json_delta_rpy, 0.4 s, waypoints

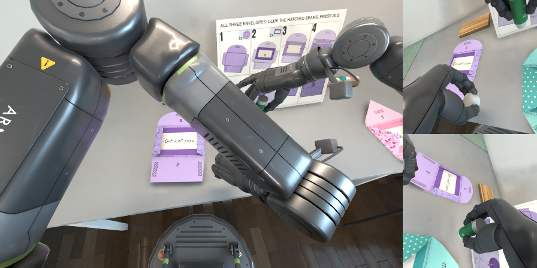R 452 -170 142, 0 0 -100, 33 95 0, 16, tips 12 37 124, 24 67 125, 4 68 124, -16 136 106, -36 119 90. L 286 -83 96, 4 -4 -100, -78 -62 -1, 17, tips 14 -29 124, 24 -59 125, 6 -63 125, -10 -43 56, -22 -42 51. Base. Head 0 49. Camera 146 -3 495, 53 0 -85, 0 -100 0

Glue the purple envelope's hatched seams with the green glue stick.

{"right": {"position": {"x": 0.1, "y": 0.4, "z": -0.1}, "rotation": {"roll": 0.1, "pitch": 0.2, "yaw": -0.1}, "grip": 0.01, "thumb": {"thumb_x": 2.8, "thumb_y": 21.2, "thumb_z": -8.0}, "index": {"index_x": -2.0, "index_y": -9.9, "index_z": -3.4}, "middle": {"middle_x": 0.6, "middle_y": -10.7, "middle_z": -4.0}, "ring": {"ring_x": 0.1, "ring_y": 0.0, "ring_z": 0.0}, "little": {"little_x": 0.0, "little_y": -0.1, "little_z": 0.1}}, "left": {"position": {"x": 6.8, "y": 1.6, "z": -27.0}, "grip": 0.02, "thumb": {"thumb_x": 0.7, "thumb_y": -12.9, "thumb_z": -3.0}, "index": {"index_x": -2.0, "index_y": 6.8, "index_z": -1.6}, "middle": {"middle_x": 0.4, "middle_y": 6.3, "middle_z": -2.1}, "ring": {"ring_x": -0.1, "ring_y": -0.2, "ring_z": -0.4}, "little": {"little_x": 0.4, "little_y": 0.0, "little_z": 0.1}}, "base": {"forward": 0.0, "left": 0.1, "turn_left": 0.0}}
